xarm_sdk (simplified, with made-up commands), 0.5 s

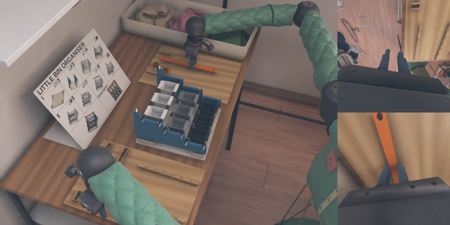R 547 -719 31, 0 0 -100, 38 92 0, 21. L 841 133 226, 0 1 -100, -62 -79 -1, 22. Camera 679 604 1105, -1 -69 -73, -100 2 0
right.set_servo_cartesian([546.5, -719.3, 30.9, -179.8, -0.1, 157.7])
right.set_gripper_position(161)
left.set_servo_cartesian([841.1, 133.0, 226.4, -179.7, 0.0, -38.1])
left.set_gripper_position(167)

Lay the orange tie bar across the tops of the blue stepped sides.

right.set_servo_cartesian([583.4, -652.1, 107.2, -179.8, 0.0, 141.2])
right.set_gripper_position(0)
left.set_servo_cartesian([841.3, 133.7, 226.2, -179.7, 0.0, -38.1])
